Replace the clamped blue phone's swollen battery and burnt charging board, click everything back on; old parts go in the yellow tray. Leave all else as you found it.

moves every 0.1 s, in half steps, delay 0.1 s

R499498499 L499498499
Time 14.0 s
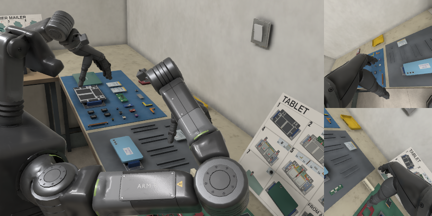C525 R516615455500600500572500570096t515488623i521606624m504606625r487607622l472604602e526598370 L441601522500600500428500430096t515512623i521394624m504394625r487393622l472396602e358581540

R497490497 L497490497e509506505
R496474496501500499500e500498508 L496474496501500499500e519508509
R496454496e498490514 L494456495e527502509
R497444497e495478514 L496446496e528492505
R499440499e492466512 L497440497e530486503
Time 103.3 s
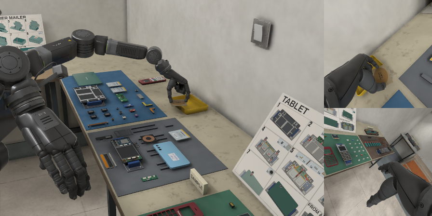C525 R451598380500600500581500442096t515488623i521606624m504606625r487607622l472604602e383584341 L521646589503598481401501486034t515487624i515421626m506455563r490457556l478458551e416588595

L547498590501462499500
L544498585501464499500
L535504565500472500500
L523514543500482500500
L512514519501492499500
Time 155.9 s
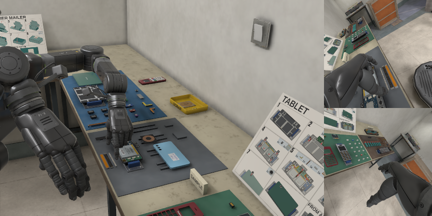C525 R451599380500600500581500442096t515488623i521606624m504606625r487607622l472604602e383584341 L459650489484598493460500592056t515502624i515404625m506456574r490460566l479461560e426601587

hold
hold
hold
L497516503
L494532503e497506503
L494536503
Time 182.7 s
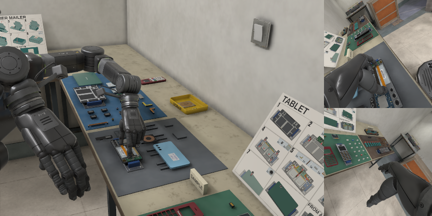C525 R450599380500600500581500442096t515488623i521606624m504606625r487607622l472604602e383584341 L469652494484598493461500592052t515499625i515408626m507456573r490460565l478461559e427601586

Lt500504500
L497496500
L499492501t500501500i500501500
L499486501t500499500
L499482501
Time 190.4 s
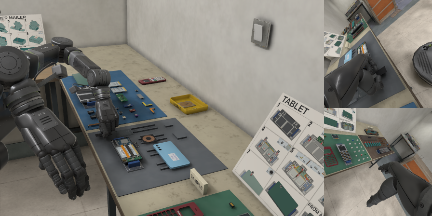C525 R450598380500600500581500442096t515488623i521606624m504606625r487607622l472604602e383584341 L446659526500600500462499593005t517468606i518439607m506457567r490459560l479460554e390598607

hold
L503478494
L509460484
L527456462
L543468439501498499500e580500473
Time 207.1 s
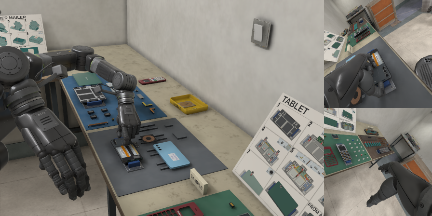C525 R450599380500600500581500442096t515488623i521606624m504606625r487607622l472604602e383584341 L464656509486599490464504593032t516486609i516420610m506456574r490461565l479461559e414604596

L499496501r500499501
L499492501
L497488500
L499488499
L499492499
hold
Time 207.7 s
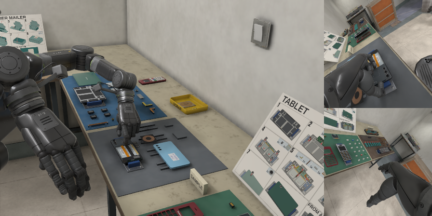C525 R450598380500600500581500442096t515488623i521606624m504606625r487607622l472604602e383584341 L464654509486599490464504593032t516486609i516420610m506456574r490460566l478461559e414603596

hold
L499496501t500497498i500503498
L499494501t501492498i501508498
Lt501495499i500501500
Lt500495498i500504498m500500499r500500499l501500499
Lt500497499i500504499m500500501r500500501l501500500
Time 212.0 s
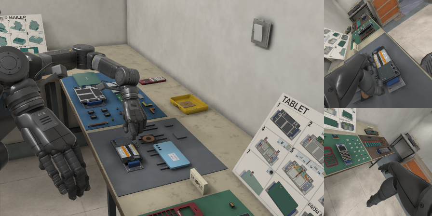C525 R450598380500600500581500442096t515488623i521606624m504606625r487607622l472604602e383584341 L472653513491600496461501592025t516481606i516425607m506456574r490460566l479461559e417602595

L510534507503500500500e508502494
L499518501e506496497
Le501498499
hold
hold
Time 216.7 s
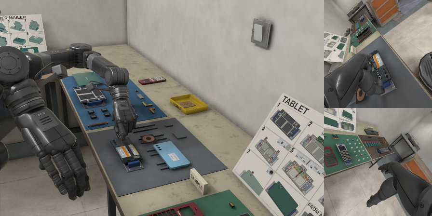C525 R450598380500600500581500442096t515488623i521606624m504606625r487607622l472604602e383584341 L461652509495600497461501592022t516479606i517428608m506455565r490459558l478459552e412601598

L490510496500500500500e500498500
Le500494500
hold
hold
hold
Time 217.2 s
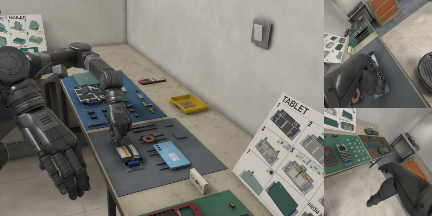C525 R450598380500600500581500442096t515488623i521606624m504606625r487607622l472604602e383583341 L458654508496600496461502592022t516479606i517428608m506455565r490459558l478459552e412601598

hold
L500506500500498500500i500504499r500499500
L500514500t500498499m500500501
L500512500500498500500i500503499r500500501l501501501
Lt500499500m500501502r500500502
Lm500501502l500501502
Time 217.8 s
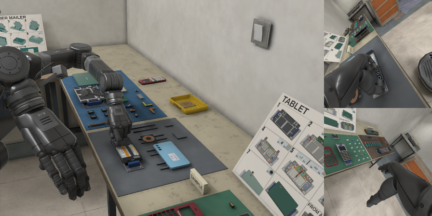C525 R450599380500600500581500442096t515488623i521606624m504606625r487607622l472604602e383584341 L458656508495600497460501592022t517479606i517428608m506455566r490458558l478459553e412602598

Lm500501502r500500502
Lm500500502l500500502
Li500501500m500500501l501500500
Lt500500499i500499500m500500499r500500499l500500499
Lt500501500
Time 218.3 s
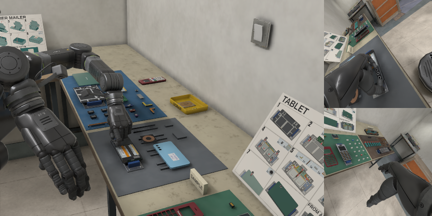C525 R450598380500600500581500442096t515488623i521606624m504606625r487607622l472604602e383584341 L458656508495600496460501592022t517479607i517428608m506456568r490458561l478460555e412602598

Lt500502500i500498500l500500499
Lt500503500i500497500m500500501r500500501l501500501
Lm500500504r500501503
Lm500500505r500502503l500500502
Lm500500505r500502503
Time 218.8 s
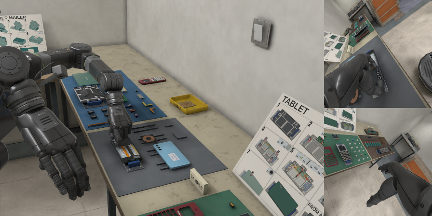C525 R450598380500600500581500442096t515488623i521606624m504606625r487607622l472604602e383584341 L458656508495600496460501592026t517482606i517425608m506457569r490459561l479460555e412602598

Lr500500502l500500502
Lm500500502r500500502
L499496501l500500502
L499494501r500500502l500500502
L499490501
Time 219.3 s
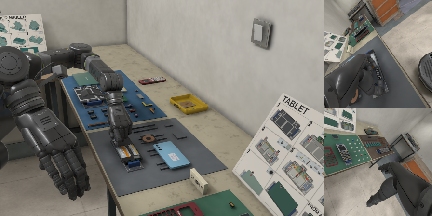C525 R450598380500600500581500442096t515488623i521606624m504606625r487607622l472604602e383584341 L458656508495600496460501592026t517482606i517424608m506457574r490460565l478460558e412602598

L499488499
L499490499l501501501
hold
L499498501
L499498501
hold
Lt500498500i500503500
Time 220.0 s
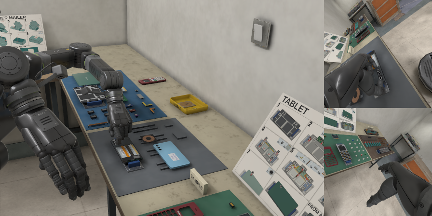C525 R450598380500600500581500442096t515488623i521606624m504606625r487607622l472604602e383584341 L458654508495600496460501592026t517482606i517424608m506457574r490460566l479461560e412601598

L499496501t501492500i501508500
L499494501t500494501i500501500
Lt500496499i500504498m500500499r500499499l500500499
Lt499500500i500504500m500500501r500499500l500500501
Lt500499500l500500501
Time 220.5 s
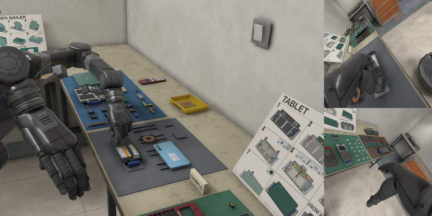C525 R450598380500600500581500442096t515488623i521606624m504606625r487607622l472604602e383584341 L458654508495600496460501592017t517476606i517430607m506457574r490460566l479461559e411601598

Lt500498500i500504501m500500501
Lt501496500
Lt501497500i500501500l500500499
Lt501497499i501505498m500500498r500500499l500500498
L499500499
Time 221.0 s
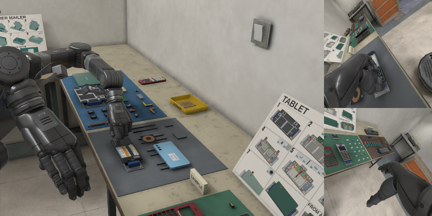C525 R450598380500600500581500442096t515488623i521606624m504606625r487607622l472604602e383584341 L458654508495600496460501592012t517473606i517434608m506457575r490459566l479461560e411601598

L499504499t500500499i500501499m500500499l501500500
L499508499499498499500t499502500i499496501m500500501r500500501l500500501
L499512501t500502501i499495502l500500501
L499512501
L499510501
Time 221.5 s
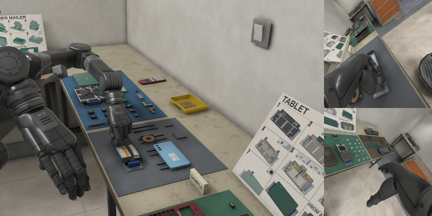C525 R450598380500600500581500442096t515488623i521606624m504606625r487607622l472604602e383584341 L458656508496600496459502591012t517473606i517434608m506457574r490459566l479461559e411602598

L499508501
L497512503i500499500
L497512503
L499512501
L499508501
L499502499t500501502
L499492499i500500501
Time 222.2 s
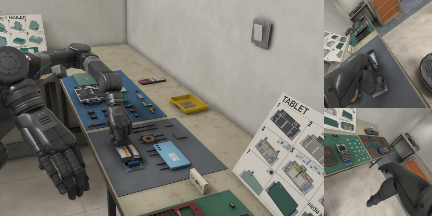C525 R450598380500600500581500442096t515488623i521606624m504606625r487607622l472604602e383584341 L458656508497600496459503591012t517473605i517433607m506457574r490459566l479461560e411602598

L499482499t499501502
L499478499
hold
Lt501500499
Lt501500499
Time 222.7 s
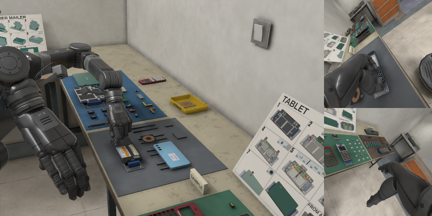C525 R450598380500600500581500442096t515488623i521606624m504606625r487607622l472604602e383584341 L458654508496600496459502591014t517474607i517433608m506457574r490459566l479461560e411601598

hold
L501496501t500503500i500497500
L510488507501488499500t499508501i499492500
L523482513501474499500t498511502i498488501
L535486521503452500500
L546494527501434501500t499505501
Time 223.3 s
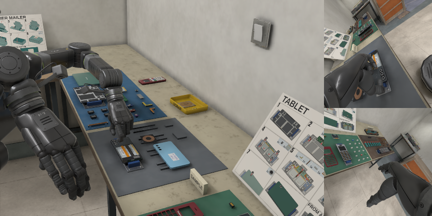C525 R450598380500600500581500442096t515488623i521606624m504606625r487607622l472604602e383584341 L461652509497600496452502588024t517481607i516425608m506457574r490459566l479461560e411601598

L552496529501424499500
L553498531501422499500e515496490
L553498531503420500500e525498485
L553498531503422500500e533500479
L553498531504422498500e540502475
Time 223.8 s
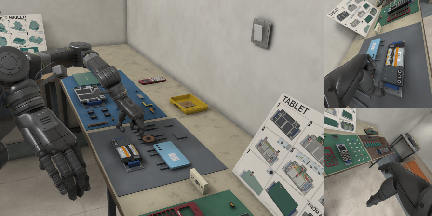C525 R450599380500600500581500442096t515488623i521606624m504606625r487607622l472604602e383584341 L473651516499600496410500543032t516486608i516420609m506457574r490459566l479461560e413600597

L553502531504422498500
L549510527504424498500
L543520524503428500500
L529528516501446499500
L514530508501466499500
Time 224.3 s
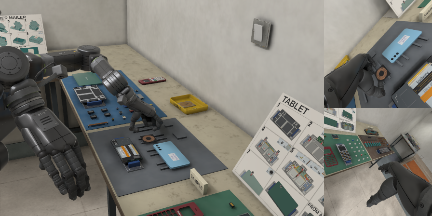C525 R450598380500600500581500442096t515488623i521606624m504606625r487607622l472604602e383584341 L486653523501600499402500480032t516486608i516420609m506457574r490459566l479461560e424602589

L503520503501484499500
L499506501
hold
hold
hold
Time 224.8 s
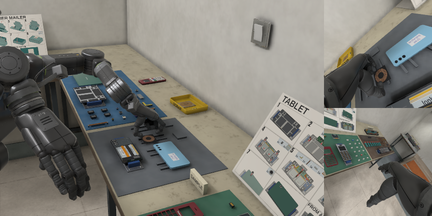C525 R450599380500600500581500442096t515488623i521606624m504606625r487607622l472604602e383584341 L488658524502600500407502464032t516486608i516420609m506457574r490459566l479461560e427605586

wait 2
L496508499499500501500
L494518497
L496520499
L497514500
hold
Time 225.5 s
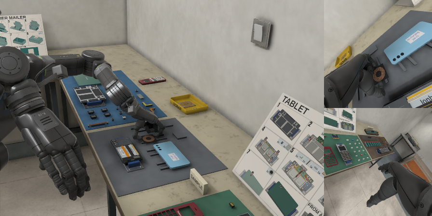C525 R451599380500600500581500442096t515488623i521606624m504606625r487607622l472604602e383584341 L488661524501600499407501464032t516486608i516420609m506457574r490459566l479461560e427606586

L497502500
L500500500
hold
hold
hold
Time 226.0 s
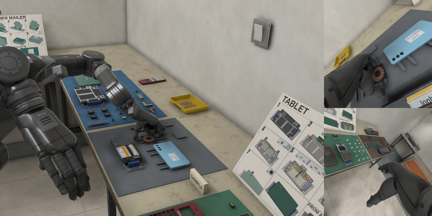C525 R451599380500600500581500442096t515488623i521606624m504606625r487607622l472604602e383584341 L488662524501600499407501465032t516486608i516420609m506457574r490459566l479461560e427607586

hold
hold
L496498502
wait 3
Lt501495498i501505499
hold
Lt500497499i500500499
L499498501t499499501i500501500r500500499
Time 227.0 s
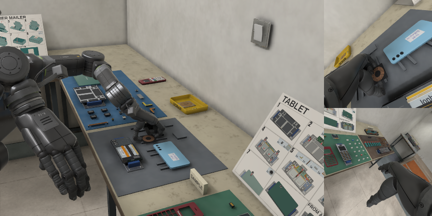C525 R450599380500600500581500442096t515488623i521606624m504606625r487607622l472604602e383584341 L488662524501600499407501464028t516483607i516423608m506457574r490459566l479461560e426607586

Lt499499501i500502500m500500497r500500497l501500497
hold
Lt501496498i501505498m500500497r500500497
L499498501m500500497r500500497l500500498
Lm500500497l500500498
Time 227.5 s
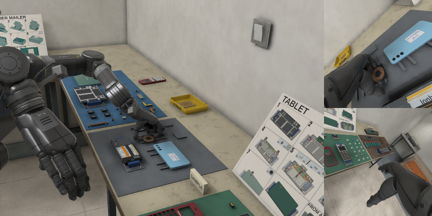C525 R450599380500600500581500442096t515488623i521606624m504606625r487607622l472604602e383584341 L488661524501600499407501464027t516483607i516423608m506457571r490459563l479461557e427606586

L499494501m500500497r500500497l500500498
L497492500m500500497l500499498
L497490500
L497490500m500499498r499499498l500499499
L499490501
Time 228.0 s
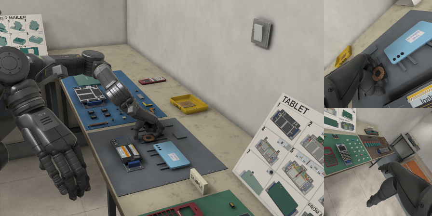C525 R451599380500600500581500442096t515488623i521606624m504606625r487607622l472604602e383584341 L488661524501600499407501464027t517482607i516423608m506457566r490460560l479460554e426606586

L499488501
L500484500
L500486500
hold
L497496500
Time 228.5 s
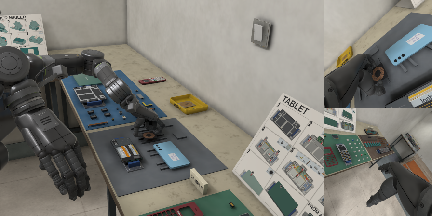C525 R451599380500600500581500442096t515488623i521606624m504606625r487607622l472604602e383584341 L488658524501600499406501465027t517482607i516423608m506456565r490459558l478459553e426605586

hold
hold
L493480493e507486493
L487462482
L472462457501498499500
L458474434
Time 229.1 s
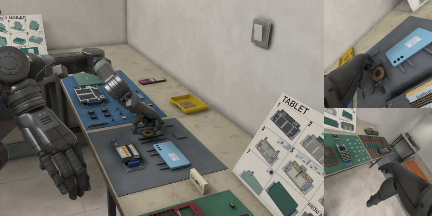C525 R451598380500600500581500442096t515488623i521606624m504606625r487607622l472604602e383584341 L486653522501600499407501464027t517482607i516423608m506456565r490459558l478459553e427603585

L448488418
L446494414501498499500e549504439
L446500417e547506432
L451502424e543508431
L464512447
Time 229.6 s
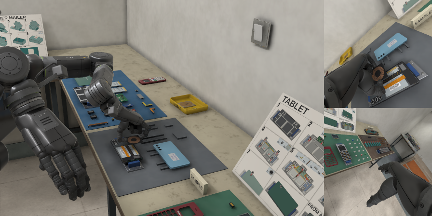C525 R451599380500600500581500442096t515488623i521606624m504606625r487607622l472604602e383584341 L474651502503600500407503463027t517482607i516423608m506456565r490459558l478459553e438604572

L478522471500500500500
L491518489
hold
hold
hold
L499504501500498500500i500505499r500499500
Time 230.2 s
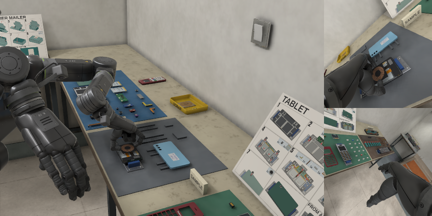C525 R451599380500600500581500442096t515488623i521606624m504606625r487607622l472604602e383584341 L470655496503600500407503463027t517482607i516423608m506456565r490459558l478459553e442607565

L499508501m500500501
L497508503500498500500t499498499i500504499r500500501
Lm500500502l501500501
Lr500500501
Lr500500501
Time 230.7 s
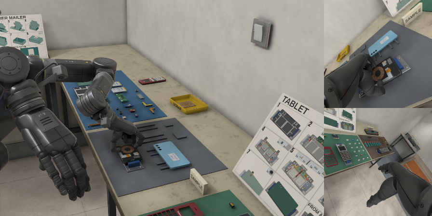C525 R451599380500600500581500442096t515488623i521606624m504606625r487607622l472604602e383584341 L470656496503600501408503462027t516481607i516423608m506456567r490459559l479460554e442608565

L499498501m500501501l500500501
Lt500499500i501503500m500501501r500500501
Lt500501500i500501500m500501503r500500502l501501502
Lt500503501i500499501m500500505r500499503l501502503
Lt499504501i499498501m500500506r500499503
Li499497501r500500502l500501502
Lt499503502r500500502l500500502
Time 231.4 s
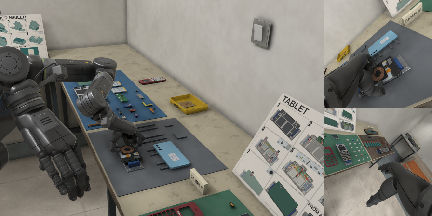C525 R450599380500600500581500442096t515488623i521606624m504606625r487607622l472604602e383584341 L470656496503600501408503461029t516484607i516422609m506457573r490458563l479461557e442608565

Lr500501501
Lr500501501
L497498503t500502501r500501501
L497496503
L497492503r500501501
L499488501t500502500
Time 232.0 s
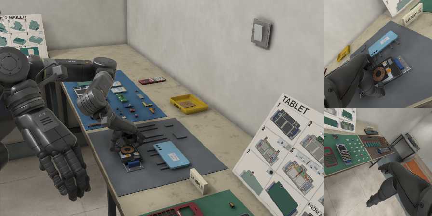C525 R451599380500600500581500442096t515488623i521606624m504606625r487607622l472604602e383584341 L470656496502600501408502461032t515486609i515420609m506457575r490459565l479461559e442608565

L499488501t500500499
Lt500499499
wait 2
L499496501t501494498i501506498
L499494501t502489498i502511499
Lt500497500i500503500m500500499r500500499
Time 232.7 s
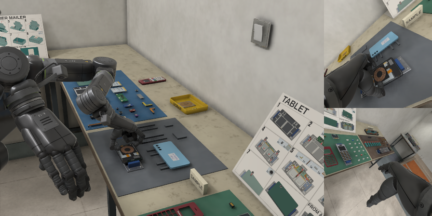C525 R451599380500600500581500442096t515488623i521606624m504606625r487607622l472604602e383584341 L470654496502600501408503462030t516485608i516422608m506457575r490460566l479461559e442607565

Lt500499500i500501500r500499500
Lt500499500i500503500r500499500
Lr500500501
Lt501497500m500500501
Lt500498499i500502499r500501500
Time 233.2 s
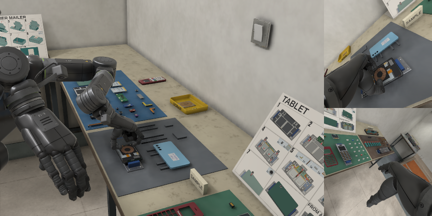C525 R451599380500600500581500442096t515488623i521606624m504606625r487607622l472604602e383584341 L470654496503600501408503462019t516478607i517430608m506457574r490459566l479461559e442607565

Lt501494498i501506497m500500498r500500497l500499498
L499500501496498499500t500500499i500498500m500499500r500500499l500499500
L497504503491496497500t500502501l500500501
L497508503491496497500t500503501m500500501r500500502
L497510503r500500501
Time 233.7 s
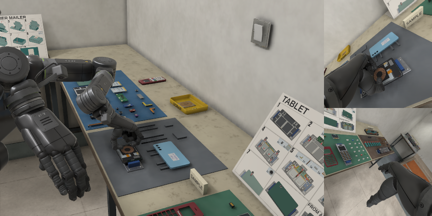C525 R451599380500600500581500442096t515488623i521606624m504606625r487607622l472604602e383584341 L470654496503600498408502460017t517475606i517431607m506456574r490460565l479461559e441607566

L499512501497500500500
L497510500
L497510500
L496512502
L496512502
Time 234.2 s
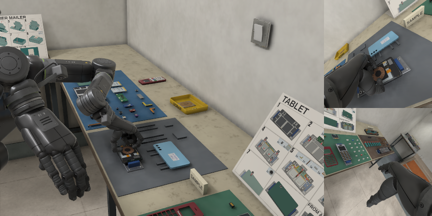C525 R450599380500600500581500442096t515488623i521606624m504606625r487607622l472604602e383584341 L470657495504600495409502459018t517476606i517429607m506456574r490460566l479461560e441609567

L496512502
L496508502i500501501
L499502501t500501502
L499492501
L499482501i500501501e503484500
L499466501t500501501
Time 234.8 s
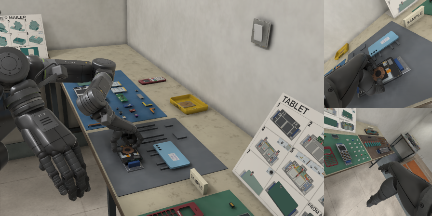C525 R450599380500600500581500442096t515488623i521606624m504606625r487607622l472604602e383584341 L470656495504600495409501460018t517477606i517429608m506456574r490460566l479461560e441609567

L499450501t500500499e506464500
L497454503e504466501
L497474503e503478500
Li500500499
hold
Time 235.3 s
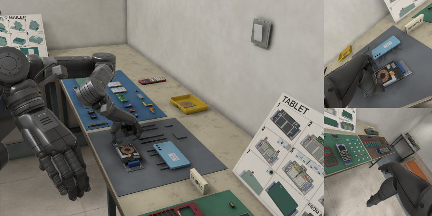C525 R450599380500600500581500442096t515488623i521606624m504606625r487607622l472604602e383584341 L470648495504600495409501460018t517477606i517430608m506456574r490460566l479461560e442602567

hold
Li500499500
Lt500502504i500496506m500500504
Lt501511513i501485515m499498520
Lt501522518i504473517m498477542
Lt499528513i506471510m499445545
Lt500524504i505484502m501447529
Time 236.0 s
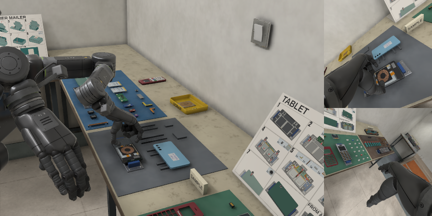C525 R451599380500600500581500442096t515488623i521606624m504606625r487607622l472604602e383584341 L470648496504600496409501460039t518488619i518413623m505454597r490460566l479461560e442602567

Lt498513499i503495500m502464509
Lt498506499i502498500m501483500
Li501498499m500491499
hold
L501496501t500495502i500502501m500503500
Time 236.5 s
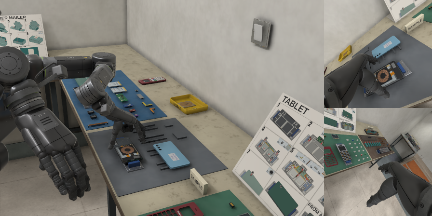C525 R451599380500600500581500442096t515488623i521606624m504606625r487607622l472604602e383584341 L470648496504600496409501460096t515512623i524395625m506396626r490460566l479461560e442602567

L520494502t500492501i500503500m500505500
L541492503501500501500t500493501m500505500
L569494502503500500500i500503500m500505500
L588496500503500500500t500498501i500500501m500502500
L600498501504500501500t500492502i500504501m500505500r500500498l500499498e512490478
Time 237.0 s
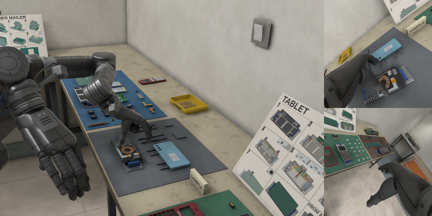C525 R450599380500600500581500442096t515488623i521606624m504606625r487607622l472604602e383584341 L478647496503600497409501460089t515505624i523401626m506400625r490460566l479461560e442602566

L602498502t500499500i500502500m500501500r499500500l501500500e513488471
L599498502503502500500t500499500m500503500r500500499l501500500e514490467
L591500502503502500500t500507498i500498499m500499500r500500501l500500501
L567510502t500501500i500499500m500501500
L541516503501500499500t500502499m500499500
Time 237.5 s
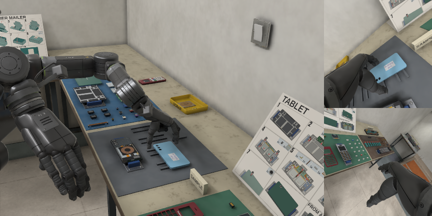C525 R450599380500600500581500442096t515488623i521606624m504606625r487607622l472604602e383584341 L503648496501600500408501460083t515502625i523403626m506404625r490460565l479461559e445600558

L517514502
hold
Li500500499
hold
hold
